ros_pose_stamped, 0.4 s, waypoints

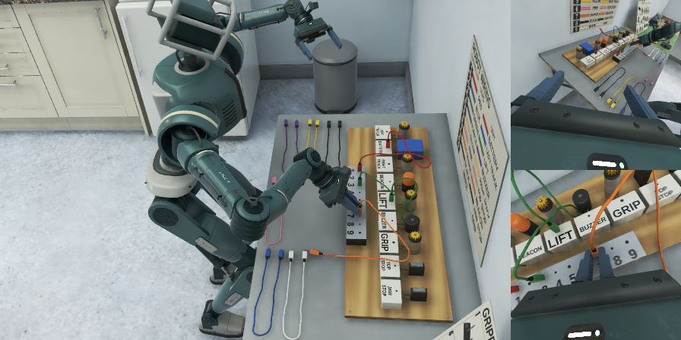R 497 -232 73, 65 -15 -74, -22 -98 0, 12. L 391 377 225, 53 -76 -39, -82 -57 1, 110. Base. Camera 474 -1379 1293, -16 72 -67, 99 12 -11
right_pose: {position: {x: 0.4965, y: -0.2315, z: 0.0728}, orientation: {x: 0.928, y: -0.102, z: 0.356, w: 0.041}}
right_gripper: {position: 0.0120}
left_pose: {position: {x: 0.3909, y: 0.3767, z: 0.2247}, orientation: {x: 0.740, y: -0.384, z: 0.488, w: 0.257}}
left_gripper: {position: 0.1100}
base: {forward: 0.0000, left: 0.0000, turn_left: 0.000}

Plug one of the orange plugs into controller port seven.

right_pose: {position: {x: 0.4965, y: -0.2315, z: 0.0688}, orientation: {x: 0.928, y: -0.104, z: 0.356, w: 0.037}}
right_gripper: {position: 0.0001}
left_pose: {position: {x: 0.3909, y: 0.3768, z: 0.2245}, orientation: {x: 0.739, y: -0.379, z: 0.493, w: 0.259}}
base: {forward: -0.0003, left: -0.0001, turn_left: 0.000}
